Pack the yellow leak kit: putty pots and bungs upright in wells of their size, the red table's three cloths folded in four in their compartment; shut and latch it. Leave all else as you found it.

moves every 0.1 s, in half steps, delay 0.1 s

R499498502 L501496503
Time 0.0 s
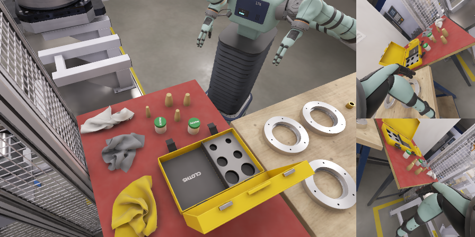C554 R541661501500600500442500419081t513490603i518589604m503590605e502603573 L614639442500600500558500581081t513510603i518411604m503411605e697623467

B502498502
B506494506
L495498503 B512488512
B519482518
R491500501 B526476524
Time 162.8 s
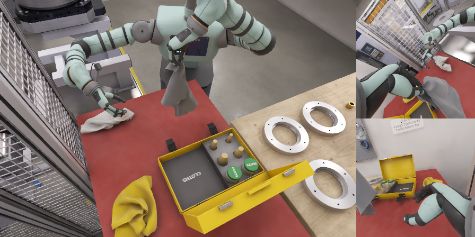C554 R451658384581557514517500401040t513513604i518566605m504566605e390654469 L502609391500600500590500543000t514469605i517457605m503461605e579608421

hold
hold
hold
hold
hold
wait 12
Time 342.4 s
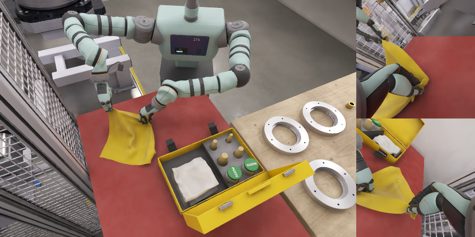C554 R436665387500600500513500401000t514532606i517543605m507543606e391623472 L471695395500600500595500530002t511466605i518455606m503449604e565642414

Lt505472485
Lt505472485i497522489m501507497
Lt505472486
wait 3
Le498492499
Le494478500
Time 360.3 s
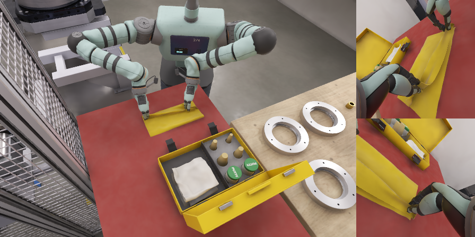C554 R469692398500600500518500402000t513532606i517542605m507543605e398635453 L516692414501600500512500599000t509462604i519456606m504450604e579607422

hold
Rt502528487i499486493m497492496 L502498501499500502500t507480490i497518492m499505498
Rt501511495i500500499m497502499 Lt505497498i499501499m499497500
Rt500491498i500515500m497514500 L503496503t504518501i499485500m499488501
Rt500483499i501519500m499518500 Lt504524501i500479500m500485501
Rt500481499i500520500m499518500 L501496503t504527501i499479499m500487501
Rt499487500i500511500m499510500 Lt501516500
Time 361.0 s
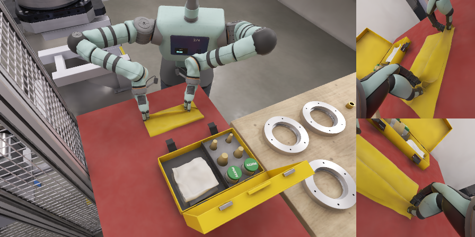C554 R469692398500600500518500402020t513524604i518556605m504556605e398635453 L516692414500600500512500599025t512478605i518442606m503438605e579607422

Rt500496500i500504500 Lt500506500i499495499m500498500
Li500499500
Ri500499500
Lt500499500
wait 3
R501494503 L502496501
hold
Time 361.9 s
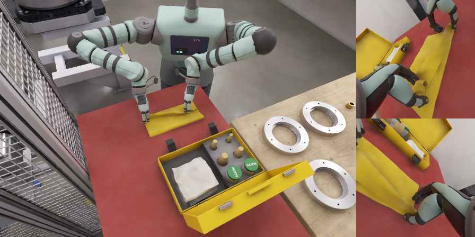C554 R469692398500600500518500402034t513516604i518562605m503563605e398635453 L516692414500600500512500599041t513487605i518434606m503434606e580607422

L501494503
R502496501
hold
R503494503 L503494503
R503492503 L503488505
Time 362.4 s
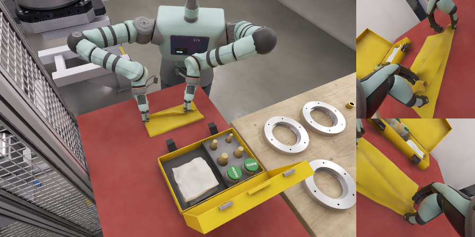C554 R469692398500600500518500402034t513516604i518562605m503563605e398635453 L516692414500600500512500599041t513487605i518434606m503434606e580606422

R501488504 L503480505
R501480504 L503468505500504500500
R501474504 L503464503500512500500
R501470503 L507468498500520500500
R501468498 L509474492500526500500
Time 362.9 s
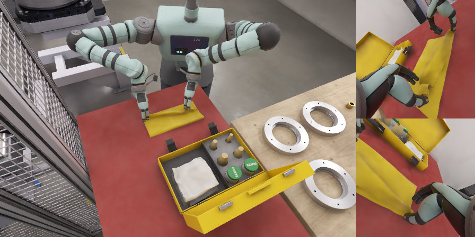C554 R469687398500600500518500402034t513516604i518562605m503563605e398632454 L516685414500600500518500598041t513487605i518434606m503434606e585603424

R501470492 L507480490500528500500
R500472487500502500500 L506484489500530500500
R500472485 L506484489500530500500
R501474484 L506484489499528502500
R501474484 L505484491499528502500
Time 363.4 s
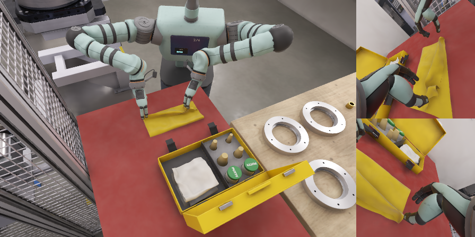C554 R468680395500600500517500401034t513516604i518562605m503563605e399629454 L518681411500600500544500590041t513487605i518434606m503434606e598607425

R500476485500502500500 L505484491500526500500
R502478488 L507488492500522500500
R501482490 L504490495500518500500
R502486494 L503492497500514500500
R501492498 L503494499500508500500
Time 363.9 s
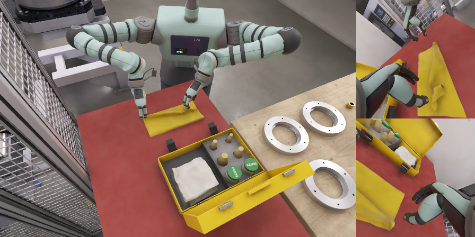C554 R468675391500600500516500401034t513516604i518562605m503563605e400628452 L519678408500600500562500578041t513487605i518434606m503434606e604609426

hold
hold
R501496503
hold
R504500501 L502500501500502500500
R509504499 L501502496500508500500
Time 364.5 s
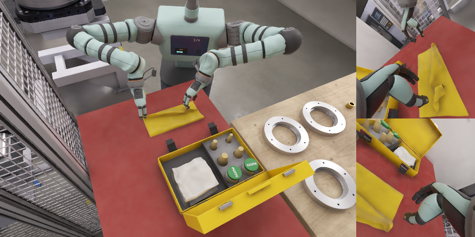C554 R468675391500600500516500401034t513516604i518562605m503563605e400628452 L519678408500600500564500576041t513487605i518434606m503434606e605610426

R514510496 L502506492499514502500
R518518495 L502512488499518502500
R525522495 L502516486500522500500
R527526494500498500500 L501518484500526500500
R528528492 L502518482500528500500
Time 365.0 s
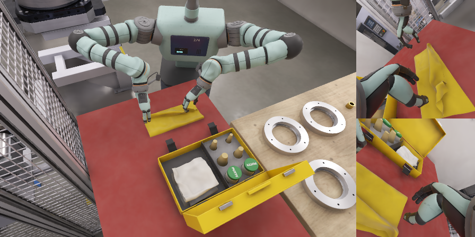C554 R474681389500600500517500401034t513516604i518562605m503563605e403631447 L519682404500600500578500563041t513487605i518434606m503434606e608615425

R526528491 L502520482500526500500
R523530495 L501524484499524502500
R515534499498498499500 L500530487499520502500
R506534500 L500530494500514500500
R501530503 L500526500
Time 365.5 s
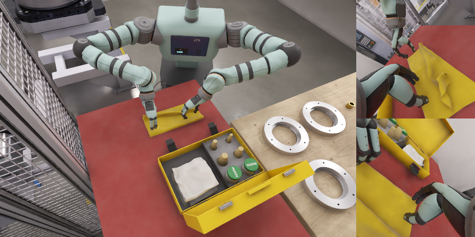C554 R478690387500600500518500402034t513516604i518562605m503563605e407636442 L519690400500600501589500546041t513487605i518434606m503434606e609623423

R501522503 L501522503
R501514503 L501516503
R501508503 L501508503
L501502503
hold
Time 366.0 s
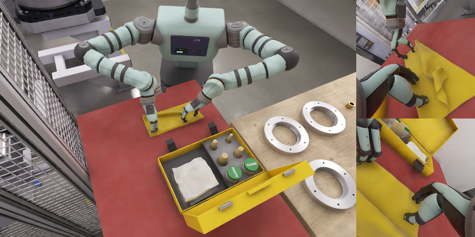C554 R479695387500600499518499402034t513516604i518562605m503563605e407639442 L519694400500600501589500546041t513487605i518434606m503434606e609626422

Rm500499500
hold
Rm501499500
hold
L499496502
Rt499500500
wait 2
Rm500500501 L499498508
L501498515
Rm499501501 L503496522
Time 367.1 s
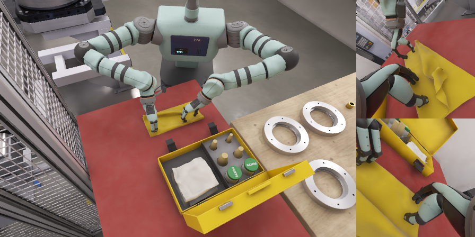C554 R479695387500600500518499402034t512516604i518562605m504562605e407639442 L519694400500600500589500546041t513487605i518434606m503434606e609626422

L504496528
L502498532e499494502
R499500502m500501500 L504498535
Rt501500500 L503498537
L503500537
